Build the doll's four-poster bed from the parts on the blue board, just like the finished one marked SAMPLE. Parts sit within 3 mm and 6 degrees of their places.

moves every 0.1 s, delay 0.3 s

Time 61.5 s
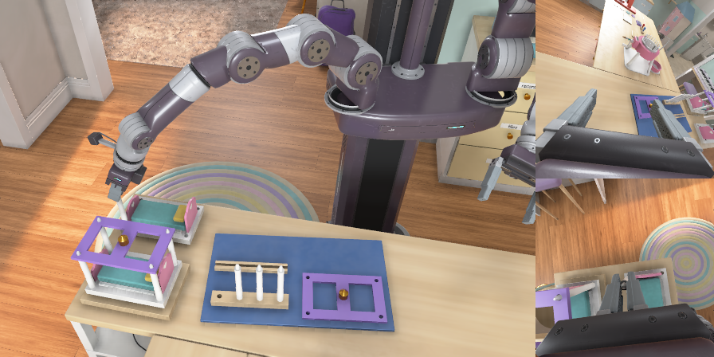C543 R410713463460591508517499599013e488628485 L626681420453553429412468534094e651588492

R498503501
R498503501
R499503501
R499503501
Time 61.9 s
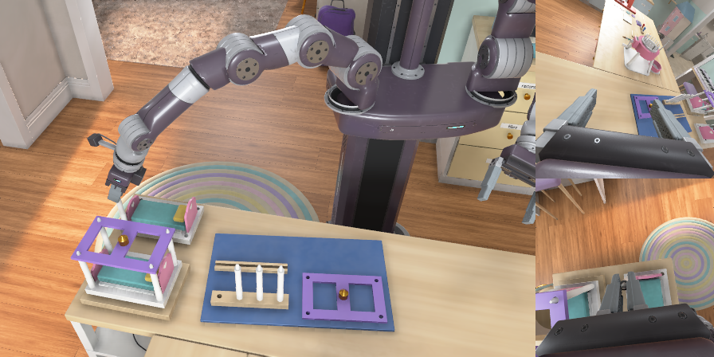C543 R409714463459591508517499599013e487629485 L626681420454553429412468534094e651588492

R499503501
R498503501
R499504500
R499505500
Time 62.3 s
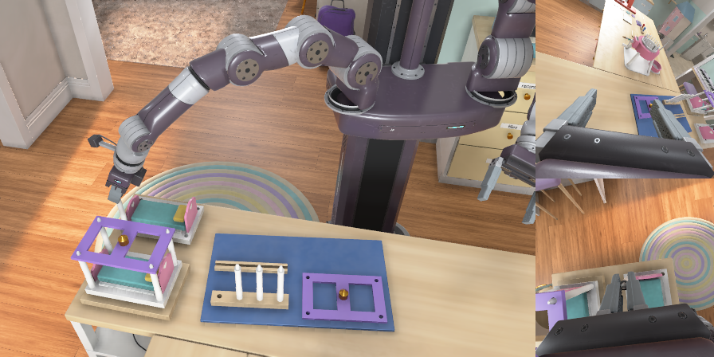C543 R409715463459591508517499599013e487629485 L626681420454553429412468534094e651588492

R499507500
R498508501
R498507501
R499505501
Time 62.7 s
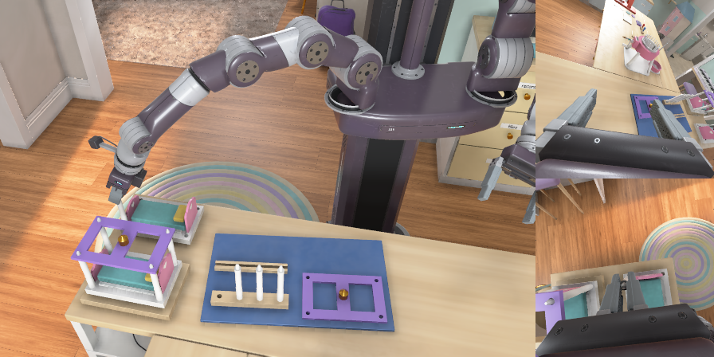C543 R409716463459591508517499599013e487630485 L626681420453553429412467534094e651588492

R499503501500500500521
hold
hold
hold
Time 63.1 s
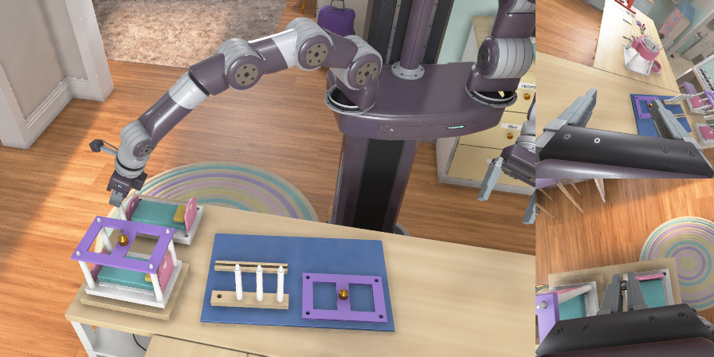C543 R409718463459591508517499599013e487632485 L626681420453553429412468534094e651588492

hold
hold
hold
hold
